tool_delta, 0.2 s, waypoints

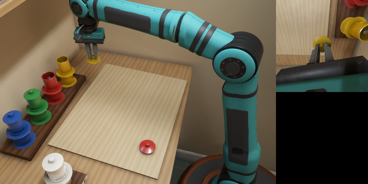R -190 597 850, 1 100 0, -100 1 7, 14. Camera 768, 0 69 73, 100 0 0

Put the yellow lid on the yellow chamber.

R502566481500500500494
